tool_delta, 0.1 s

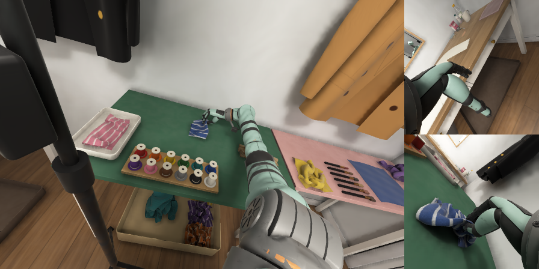R 131 453 644, -44 88 15, -87 -46 18, 0, tips 12 28 104, 17 38 104, 4 37 103. L -541 329 32, 0 100 0, 89 0 -46, 81, tips 13 10 103, 18 -89 104, 3 -89 105. Base. Head -55 30. Camera 498, 17 63 76, 97 -26 0

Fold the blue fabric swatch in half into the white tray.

R489501503500500500501t503525489i498484491m500494496 L500500500 B500500500
